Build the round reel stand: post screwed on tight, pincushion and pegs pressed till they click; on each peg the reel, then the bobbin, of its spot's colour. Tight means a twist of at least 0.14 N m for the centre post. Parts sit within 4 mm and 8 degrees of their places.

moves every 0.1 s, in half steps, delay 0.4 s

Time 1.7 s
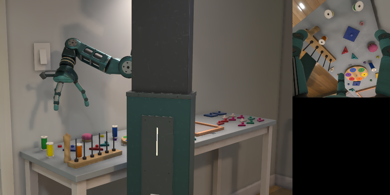C509 R418571651500600500527500596148t500416653i573542653m427542653e485532656

hold
E490501
E464482
E431457
E404432
E394423
E404429
E433451
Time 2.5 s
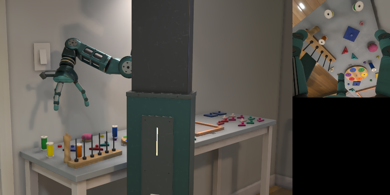C509 R418571651500600500527500596148t500416653i573542653m427542653e485532656

hold
hold
hold
hold
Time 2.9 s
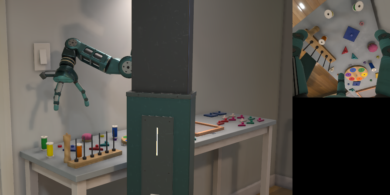C509 R418571651500600500527500596148t500416653i573542653m427542653e485532656

hold
hold
R503506499502496501500t500501500i499500500m501500500
R507514498506490502500t500507500i494497500m506497500
R511526499509482503500t500512500i490494500m510494500
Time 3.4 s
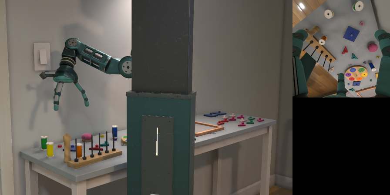C509 R418571651500600500527500596148t500416653i573542653m427542653e485532656

R515534501513474506500t500511500i490494500m510494500
R518538504515468507500t500508500i491495500m509495500
R518538508516468508500t500505500i491495500m509495500
R518538510516466508500t500505500i491495500m509495500
R516536514516466510500t500506500i491495500m509495500
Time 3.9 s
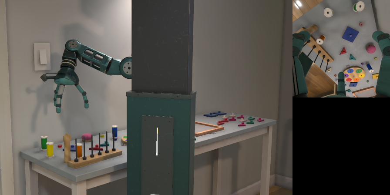C509 R420575651498600505518495598133t500425653i565537653m435537653e488534654

R515532518514466509500t500507500i491495500m509495500
R516532522515466507500t500508500i490494500m510494500
R515528526515466507500t500508500i490494500m510494500
R513526530515466507500t500508500i490494500m510494500
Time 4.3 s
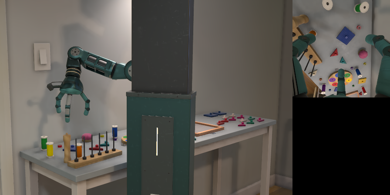C509 R423583653489598515493484598111t500433653i554531653m446531653e493537652

R513524532515464507500t500508500i490494500m510494500
R514522534515464507500t500508500i489494500m511494500
R514518539513466506500t500510500i489494500m511494500
R513516542513466506500t500512500i490494500m510494500
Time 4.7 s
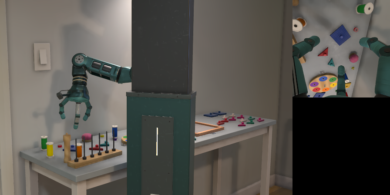C509 R426590658478595522470472591087t500443653i542524653m458524653e499539652

R513512544513464506500t500512500i495497500m505497500
R516512546513464506500t500513499i497498499m503498499
R518508548513464504500t500504499i494497498m506497498
R520506549513464504500t500511496i483490493m517490493
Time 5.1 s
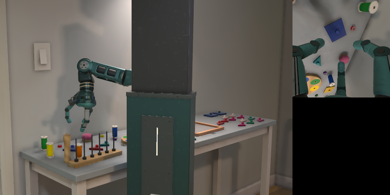C509 R429594666468592524449462577060t500454653i530517653m470517653e503541653

R521502549513464504500t500504500i501500500m499500500
R523500550512464502500t500507498i495497498m505497498
R527498551512464502500t500499502i509505503m491505503
R529494552512464502500
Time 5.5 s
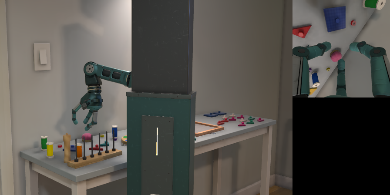C509 R432597677457588522432453557041t500467652i523513652m477513652e508542654

R532492551511462499500
R533490547511462497500
R536488544511464497500
R537486540511464497500
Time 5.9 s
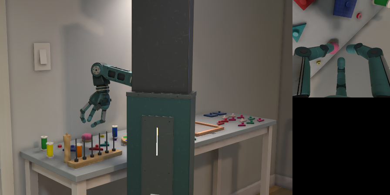C509 R437596688450585517421447532034t500472651i521512651m479512651e512543656

R540482539509464497500
R541482535509462497500
R542480531510462495500
R542480527511464493500
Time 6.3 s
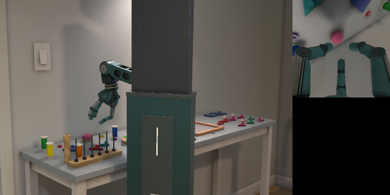C509 R445594698447585509415447505041t500471652i525514652m475514652e515543657

R540478524509464492500
R540478520509464492500
R539476517509464492500
R538476513509462492500
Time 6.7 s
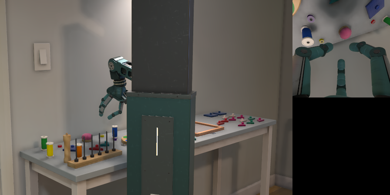C509 R454590705449586500416450477042t500471652i525514652m475514652e518544658

R537476510509462492500
R537476508509464492500
R534474505510464491500
R531474502510464491500
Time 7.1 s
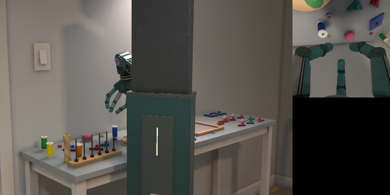C509 R463585709454589492424457452042t500471652i525514652m475514652e519544658

R529474501510464491500
R529474501510464491500
R526476498510464491500
R524476498510464491500
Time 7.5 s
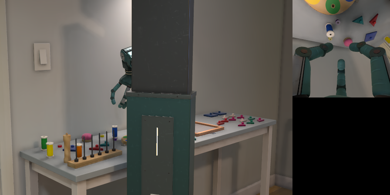C509 R471579710463592487438465430042t500471652i525514652m475514652e520544658

R522474497510464491500
R520474496510464491500
R518474496511464491500
R516474495512466489500
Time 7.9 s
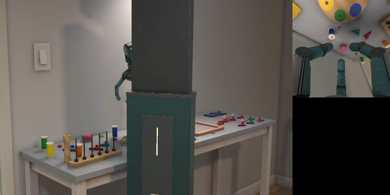C509 R477574710473595485457474413042t500471652i525514652m475514652e521544657

R515474494512466489500
R513474494512464489500
R510474495511466491500
R508474494511468491500
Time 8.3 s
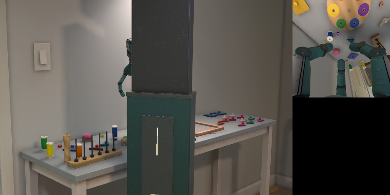C509 R482568710484598487480484403042t500471652i525514652m475514652e522544656

R506476496511470491500
R504480495509476492500
R503486497506482496500
R503492499503488497500
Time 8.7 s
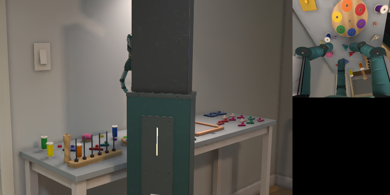C509 R485563709494600494505494400042t500471652i525514652m475514652e523545655

hold
R500498500
hold
hold
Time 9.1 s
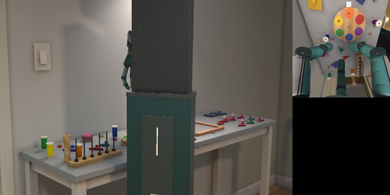C509 R486559708500600499522500402042t500471652i525514652m475514652e523545654

R500502500502500501500
R500510500e503510499
R501524498e500524500
R501538498e500538500
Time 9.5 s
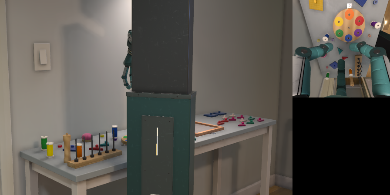C509 R486558708500600500523500403042t500471652i525514652m475514652e523545654

R500550500e503544497
R500554500e504544495
R500548500e503542497
R500542500e500540500
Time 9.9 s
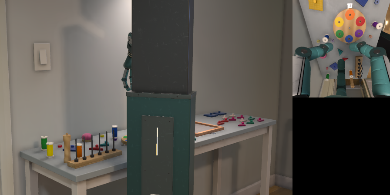C509 R486564708500600500523500403042t500471652i525514652m475514652e523549654

R500540500e499540502
R500538500e497542503
R500530500e493542508
R500514500e493526508
